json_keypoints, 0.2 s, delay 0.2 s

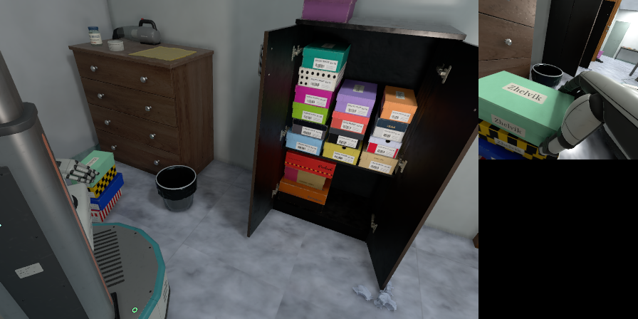R 654 -45 303, 21 -42 -88, -52 -81 27, 125, tips 22 -8 176, 31 147 177, 5 130 179, -18 133 173, -40 147 145. Base. Camera -776 -241 1227, 73 -40 -55, -46 -89 4
{"arm": {"points": [628.2, 5.7, 408.3, 691.2, 13.6, 283.5, 615.9, -103.8, 321.8], "thumb": [21.6, -7.7, 176.5], "index": [30.5, 146.7, 177.5], "middle": [4.9, 129.8, 178.6], "ring": [-17.5, 132.5, 172.6], "little": [-40.0, 147.0, 145.3]}, "base": [0.0, 0.0, 0.000]}

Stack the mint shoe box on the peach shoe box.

{"arm": {"points": [629.3, 5.0, 424.0, 688.1, 7.4, 301.2, 621.3, -97.3, 334.5], "thumb": [22.8, 34.6, 179.3], "index": [28.4, 121.9, 182.3], "middle": [6.5, 115.7, 177.2], "ring": [-17.5, 133.3, 172.6], "little": [-39.9, 147.6, 145.0]}, "base": [-0.1, -0.1, 0.000]}
